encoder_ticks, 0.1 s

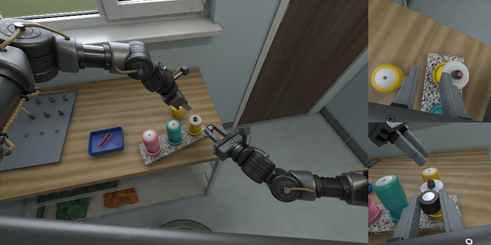R joints 41 40 -98 118 39 -30 -142, 493 -74 139, 76 61 -23, 63 -78 0, 27. L joints 89 19 -111 89 -38 -5 97, 603 26 148, 25 -46 -85, -89 -46 -1, 29. Torso joints 784. Base. Camera 122 4 690, 58 4 -81, 6 -100 0
2510,2509,933,3394,2488,1711,430,27,3066,2260,788,3061,1614,1996,3147,29,784,0,0,2048

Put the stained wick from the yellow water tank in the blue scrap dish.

2503,2515,931,3396,2494,1719,424,0,3066,2239,800,3120,1596,1948,3194,22,785,0,0,2048
